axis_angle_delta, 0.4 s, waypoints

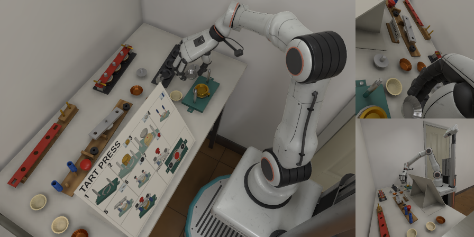R 524 -212 101, 8 -4 -100, 67 75 3, 49, tips 21 31 176, 33 101 178, 9 103 178, -14 58 87, -31 57 78. Base. Camera 152 467 973, 29 -45 -84, -83 -56 2

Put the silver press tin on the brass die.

position: -5.6 0.0 -2.7; rotation: 0.17 0.28 0.95 6.8; gripper: 3.5; thumb: 0.0 0.3 0.0; index: 0.0 -0.1 0.0; middle: 0.0 -0.2 -0.1; ring: 0.0 0.0 0.0; little: 0.1 0.1 0.1
base: 0.0 0.0 0.0
